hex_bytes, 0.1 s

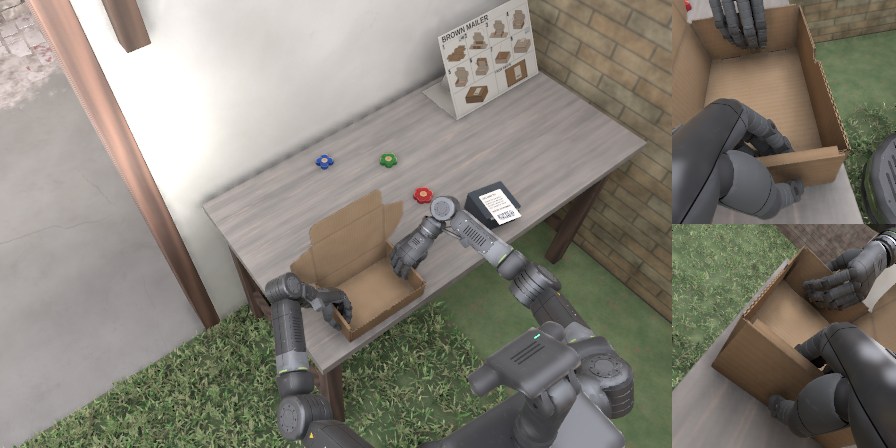R 164 1343 786, -13 99 -10, -76 -16 -63, 6, tips 15 38 123, 20 59 125, 5 59 125, -13 57 122, -27 60 109. L -25 1335 631, 29 88 -38, -70 -8 -71, 15, tips 15 -31 125, 21 -60 125, 4 -61 125, -13 -61 122, -28 -64 109. Base. Camera 2153, -3 81 58, 100 3 0

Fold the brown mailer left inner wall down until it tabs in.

800800800800800800EA08027EA8018008008007FF8108017FF80F7FF80080D800800800800800800800DE980080080080082180080082580180081D8007FE826800800800800
